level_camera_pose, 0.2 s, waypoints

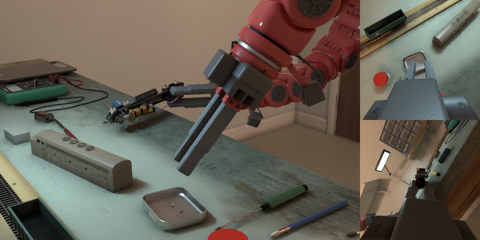R -16 252 887, -89 -11 -44, -26 92 29, 19. L 1 225 512, -58 81 -8, -13 0 99, 22. Camera 1140, -1 32 95, 100 3 0
R496563472411489456474592529019 L500556378442581492487500599022

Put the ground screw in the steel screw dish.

R497562465415504448503600503000 L499552398440580505507500600022
